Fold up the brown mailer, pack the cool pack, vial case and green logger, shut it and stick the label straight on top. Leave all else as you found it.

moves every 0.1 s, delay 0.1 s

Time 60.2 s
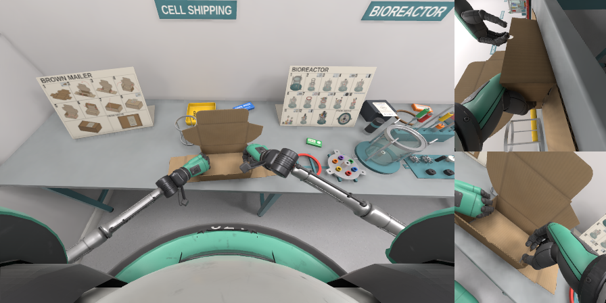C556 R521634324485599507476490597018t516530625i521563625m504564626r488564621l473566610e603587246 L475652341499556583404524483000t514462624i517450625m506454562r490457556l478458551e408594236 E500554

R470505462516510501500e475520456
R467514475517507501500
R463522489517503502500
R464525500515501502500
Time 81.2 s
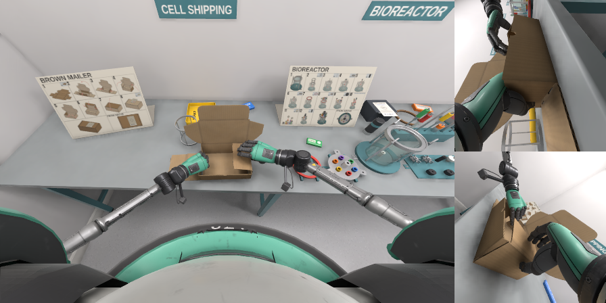C556 R523639339455575549415448501054t515511625i521580626m504580625r488576622l473578609e605583252 L474651342503558581404525485000t511462624i517451625m506455563r490457556l478459551e405591240 E500554

hold
hold
Rt500501500 L498508500503500501500t508469485i506529483l500499500
L498509501504500501500t507475490i505523488
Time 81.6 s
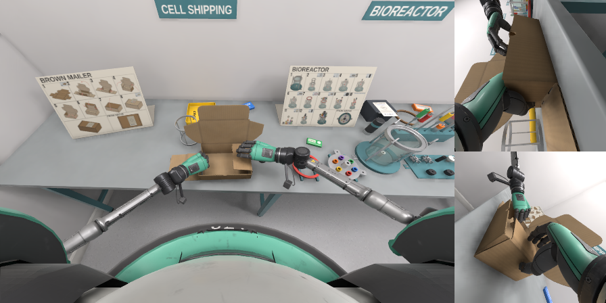C556 R522640339454575548413450496055t515510625i521580626m504581625r488576622l473578609e605583254 L474651342503558581404525485000t511462624i517451625m506455563r490457556l478459551e405591240 E500554

L498510501505499501500t506479492i504518491
L497512501506499502500t506482494i503515493
L497513502505499502500t505484495i502513495
L497513504505499501500t505486496i502511496
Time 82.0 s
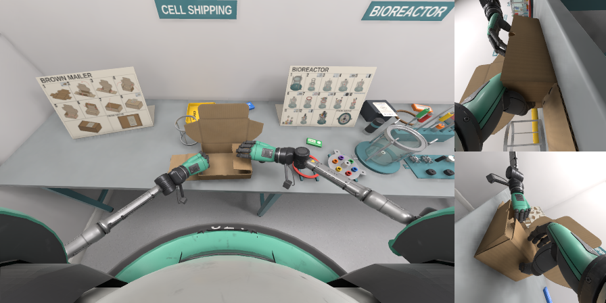C556 R522640339454575548413450496056t515509625i521580626m504581625r488576622l473578609e605583254 L474651343503555584404525487000t511462624i517451625m506455563r490457556l478458551e407593239 E500554

L496514505t505487496i502511496
L496514506506499501500t505488497i502510496
L496514507t505489497
L496515508i502509497
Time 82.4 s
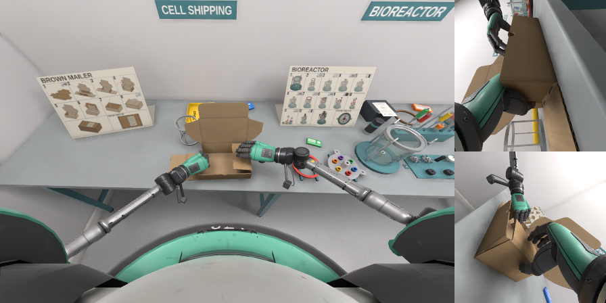C556 R522640339454575548414450496057t515509625i521580626m504581625r488576622l473578609e604583254 L475651344503554584404526487000t511462624i517450625m506454563r490457556l478458551e407593240 E500554

L496515508i501507497
Lt504488497
hold
hold
